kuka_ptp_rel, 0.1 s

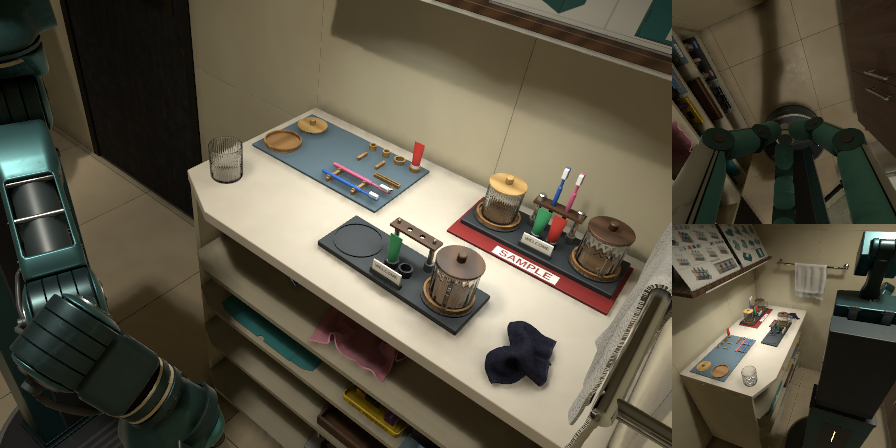R joints 21 62 75 37 -110 140, 623 -143 209, 0 0 -100, -76 -64 0, 11, tips 0 -12 151, 12 7 152, -13 7 151. Torso joints 616. Base. Camera 900 -295 821, -45 63 -63, 77 63 8

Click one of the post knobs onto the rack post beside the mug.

PTP_REL {A1 0.16, A2 -0.11, A3 0.35, A4 0.17, A5 -0.21, A6 0.06}
GRIP(23.1)
SET_base({forward 21.3, left 0.4, turn_left 2.87})
